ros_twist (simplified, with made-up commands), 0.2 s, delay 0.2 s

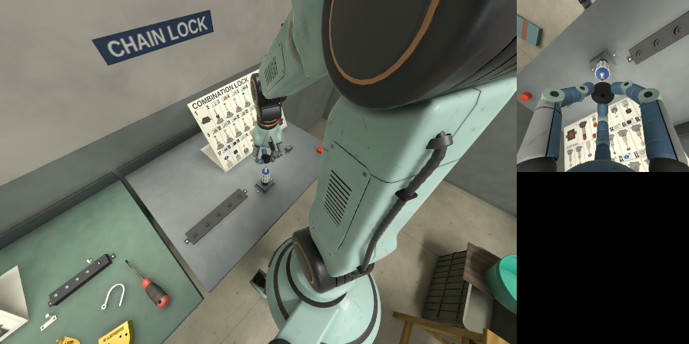R 290 -148 191, -1 -1 -100, 89 45 -1, 28, tips 0 -22 146, 19 11 146, -19 11 147. Base. Camera 23 159 672, 41 -41 -82, -71 -71 0

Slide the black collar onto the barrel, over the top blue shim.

twist: {linear: {x: -0.007, y: 0.000, z: -0.075}, angular: {x: 0.00, y: 0.00, z: 0.00}}
gripper: {position: 0.013}
thumb: {thumb_x: 0.000, thumb_y: 0.000, thumb_z: 0.000}
index: {index_x: 0.000, index_y: 0.000, index_z: 0.000}
middle: {middle_x: 0.000, middle_y: 0.000, middle_z: 0.000}
cmd_vel: {linear: {x: 0.000, y: 0.000}, angular: {z: 0.00}}
